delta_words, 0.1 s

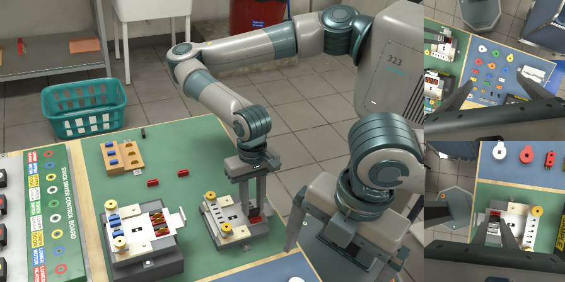R 150 793 646, 12 98 -12, -93 7 -36, 31. L 213 551 328, 0 100 0, 74 0 -67, 128. Base. Camera 845, 4 66 75, 100 -5 0

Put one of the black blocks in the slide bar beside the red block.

R right 1 down 4 near 2 close 30 L right 0 B500500500
